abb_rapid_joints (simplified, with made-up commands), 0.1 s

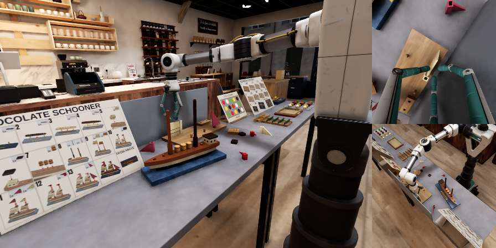R joints 84 19 -88 41 -94 84 -157, 717 -129 116, 0 0 -100, 100 0 0, 26, tips 0 -19 199, 17 10 199, -17 10 199. Torso joints 383. Base. Camera -14 535 386, 66 -69 -30, -73 -68 -3
MoveAbsJ [84.2,18.5,-88.2,41.1,-94.4,84.5,-157.0], v10, fine, tool0;
g_MoveTo 25.8;
Set_thumb [0.0,-19.0,199.1];
Set_index [16.9,10.0,199.4];
Set_middle [-16.8,9.5,199.3];
Set_torso [383.1];
Set_base [0.0,0.0,0.0];

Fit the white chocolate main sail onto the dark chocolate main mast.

MoveAbsJ [83.9,18.5,-88.3,41.0,-94.6,84.1,-157.1], v40, fine, tool0;
g_MoveTo 25.7;
Set_index [17.3,10.6,199.4];
Set_middle [-17.4,9.8,199.2];
Set_base [0.0,0.1,0.0];
